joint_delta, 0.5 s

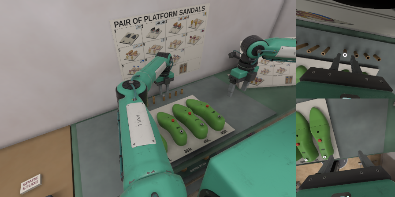R joints 96 72 -86 129 -83 96 -123, 433 -326 175, 0 1 -100, 0 -100 -1, 80. L joints 89 -9 -96 40 -87 85 -131, 724 -98 75, 0 0 -100, 0 -100 0, 33. Torso joints 587. Base. Camera 84 257 614, 73 -28 -62, -42 -90 -8

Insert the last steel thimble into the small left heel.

R493509497500490496491500 L495501498502497494501500 B500500500
